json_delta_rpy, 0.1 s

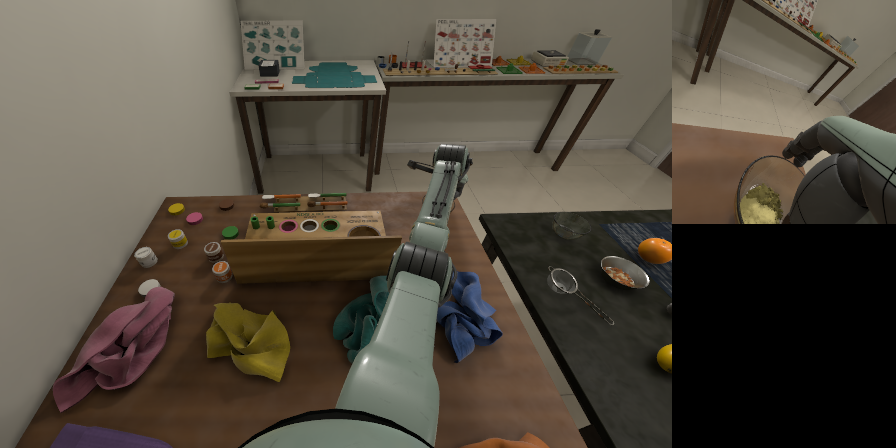R 850 -336 48, 0 0 -100, 81 -58 0, 115, tips 19 -13 147, 30 125 149, 8 126 150, -13 48 80. Base. Head 0 44. Camera 112 0 666, 72 0 -70, 0 -100 0

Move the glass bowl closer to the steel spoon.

{"arm": {"thumb": {"thumb_x": 0.1, "thumb_y": 1.7, "thumb_z": 0.9}, "index": {"index_x": 0.0, "index_y": -4.0, "index_z": 1.0}, "middle": {"middle_x": 0.0, "middle_y": -2.0, "middle_z": 0.0}}}
